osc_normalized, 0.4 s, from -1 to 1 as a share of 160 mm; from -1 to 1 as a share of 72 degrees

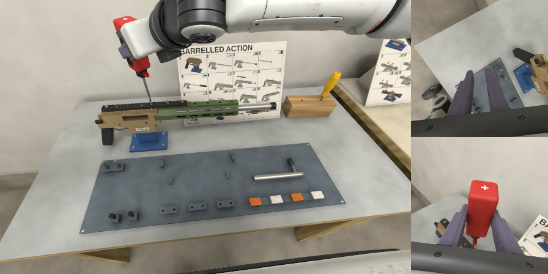R 580 116 1160, 68 57 -46, 64 -77 0, 42. L 352 400 1064, 31 0 -95, 89 -34 29, 22. Base. Head -6 51. Camera 146 -8 1344, 63 -7 -78, -10 -99 0

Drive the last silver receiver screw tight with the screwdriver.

[0.001, 0.001, -0.025, 0.000, 0.000, 0.000, 0.50, 0.000, 0.000, 0.000, 0.000, 0.000, 0.000, 0.65, 0.000, 0.000, 0.000, 0.000, 0.000]
